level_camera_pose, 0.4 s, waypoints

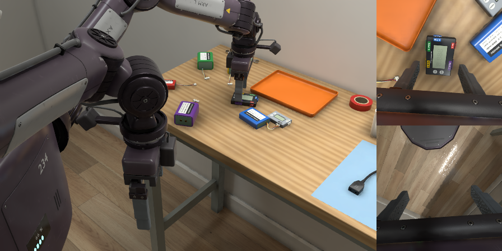R -71 490 475, 0 100 0, 11 0 99, 110. L 145 631 1033, 0 100 -1, -28 -1 -96, 68. Camera 668, -1 59 81, 100 2 0
R482622369500600500511500599110 L536658508500600499472499404068

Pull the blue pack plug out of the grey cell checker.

L536663508
